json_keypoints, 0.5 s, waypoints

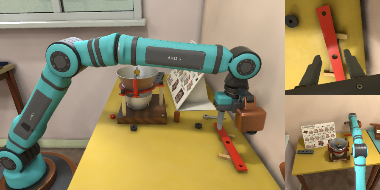R 428 -831 69, 0 1 -100, 52 -85 0, 46. Base. Camera -187 -900 455, 74 51 -43, 56 -83 -2
{"arm": {"points": [427.8, -832.0, 189.0, 411.1, -803.0, 69.1, 445.6, -859.5, 68.9]}, "base": [0.0, 0.0, 0.000]}

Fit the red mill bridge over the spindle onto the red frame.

{"arm": {"points": [429.9, -830.8, 135.4, 412.1, -802.6, 15.4, 446.9, -858.8, 15.3]}, "base": [0.0, -0.1, 0.000]}
